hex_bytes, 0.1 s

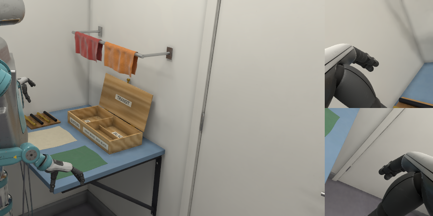R -314 823 1187, 16 99 7, 90 -17 39, 96, tips 15 -12 123, 21 106 124, 4 106 125. L -663 663 1796, 32 82 48, 11 47 -88, 96, tips 15 12 123, 21 -106 124, 4 -107 125. Base. Camera 1675, 3 36 93, 100 -9 0

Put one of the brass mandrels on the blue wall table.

7D67E37FB8007FD82100080080080080080080080080080080080080080080080000080080080080080080080080080080080082B
